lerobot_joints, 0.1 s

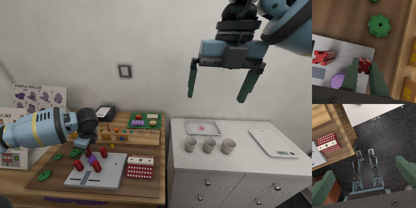R joints 127 18 -72 85 -69 115 -105, 426 -73 441, 0 0 -100, 0 -100 0, 110. L joints 88 66 -86 108 67 -97 143, 418 430 87, -5 35 -94, 99 16 1, 19. Torso joints 487. Base. Camera 140 18 581, 82 18 -54, 21 -98 0
{"right_j1.pos": 126.8, "right_j2.pos": 18.3, "right_j3.pos": -72.1, "right_j4.pos": 85.1, "right_j5.pos": -69.3, "right_j6.pos": 115.1, "right_j7.pos": -105.1, "right_grip.pos": 100, "left_j1.pos": 87.6, "left_j2.pos": 65.8, "left_j3.pos": -85.6, "left_j4.pos": 108.3, "left_j5.pos": 66.8, "left_j6.pos": -97.5, "left_j7.pos": 142.5, "left_grip.pos": 17, "t1.pos": 486.9, "forward.pos": 0.0, "left.pos": 0.0, "turn_left.pos": 0.0}

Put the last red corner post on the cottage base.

{"right_j1.pos": 126.9, "right_j2.pos": 18.2, "right_j3.pos": -72.1, "right_j4.pos": 85.0, "right_j5.pos": -69.3, "right_j6.pos": 115.2, "right_j7.pos": -105.1, "right_grip.pos": 100, "left_j1.pos": 87.5, "left_j2.pos": 65.9, "left_j3.pos": -85.7, "left_j4.pos": 108.2, "left_j5.pos": 66.6, "left_j6.pos": -97.2, "left_j7.pos": 142.5, "left_grip.pos": 31, "t1.pos": 486.8, "forward.pos": -0.1, "left.pos": 0.1, "turn_left.pos": 0.0}
